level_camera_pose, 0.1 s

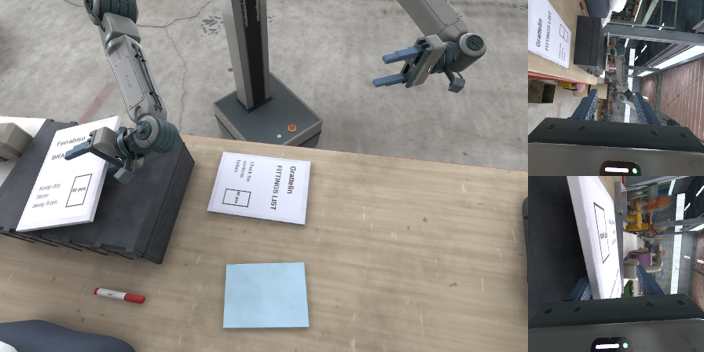R -445 516 315, -93 34 -10, -35 -94 0, 67. L 266 460 517, -97 0 -25, 0 -100 0, 60. Camera 1433, -4 89 46, 100 5 0
R389629329407534490465406500067 L566615379403500475500400500060

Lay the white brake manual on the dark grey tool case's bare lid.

R389629329407535490465406500090
